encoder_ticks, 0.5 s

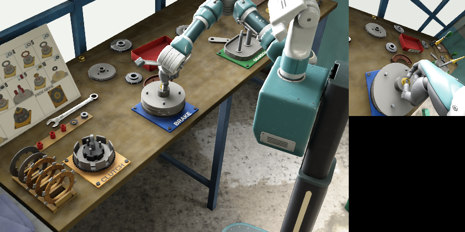R joints 108 28 -113 112 -102 101 -36, 496 -101 956, 0 1 -100, 46 -89 -1, 7, tips 16 32 106, 18 62 108, 6 45 62, -10 43 56, -22 41 51. Torso joints 663. Base. Camera -75 1145 2044, 29 -69 -67, -91 -42 3
3278,2368,762,3324,883,3192,1636,7,16,32,106,18,62,108,6,45,62,-10,43,56,-22,41,51,663,0,0,2048

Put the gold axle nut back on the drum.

3291,2254,677,3028,1311,3244,2120,0,17,42,101,20,50,101,6,45,62,-10,43,55,-21,41,51,663,0,0,2048
